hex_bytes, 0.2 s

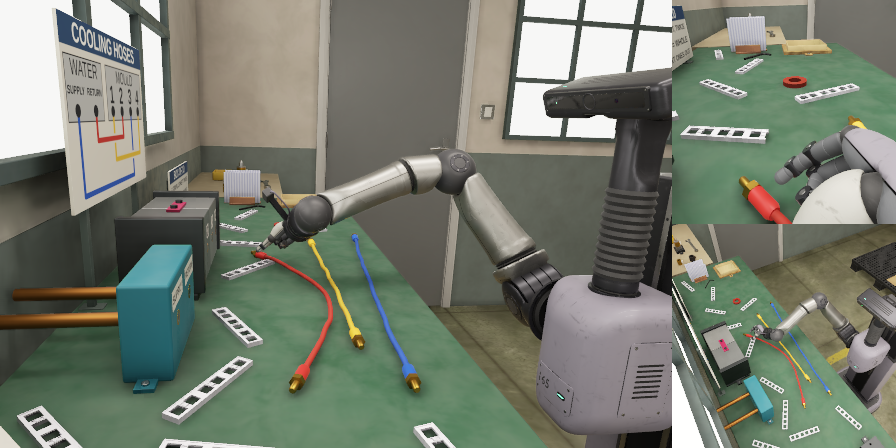R -146 283 985, -73 64 23, 28 -1 96, 25, tips 12 13 104, 13 65 105, 6 37 62, -9 34 55. Base. Camera 1184, 1 23 97, 100 -4 0

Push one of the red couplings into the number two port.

800800800800800800B537FC8118018017F2801800800800800800800800800800
